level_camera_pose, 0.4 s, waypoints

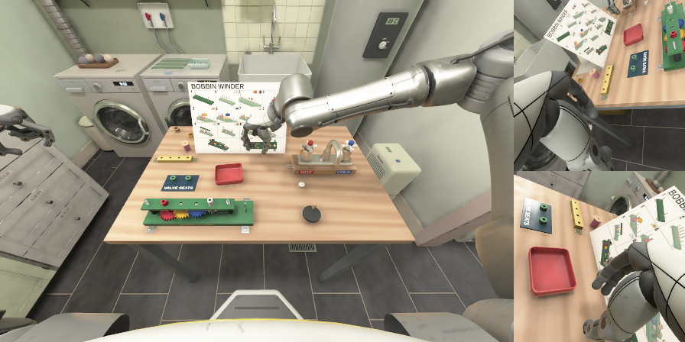R -2 395 461, 1 100 -2, -83 2 56, 44, tips 14 21 134, 25 80 136, 7 81 135, -11 44 71. L -603 308 353, 0 100 0, -82 0 -58, 28, tips 15 -20 122, 17 -81 123, 7 -47 80, -11 -44 71. Base. Head 0 48. Camera 511, 0 75 67, 100 0 0
R500599365501600498417502556044t500500500i500500500m500500500r500500500 L349577338500600500418500442028t500500500i500500500m500500500r500500500 B500500500 E500500

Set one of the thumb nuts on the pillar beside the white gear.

R514599373501600500401501511044m500501500
